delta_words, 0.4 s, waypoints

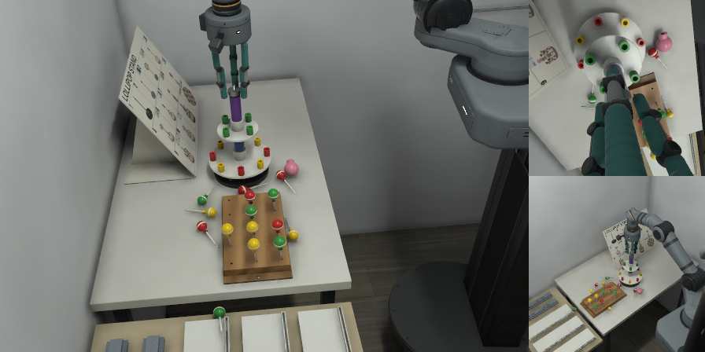R -102 654 1139, 0 100 1, 89 0 46, 39. Base. Camera 906, -3 63 78, 100 4 0

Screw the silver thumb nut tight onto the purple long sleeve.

R up 1 ccw 51 B500500500
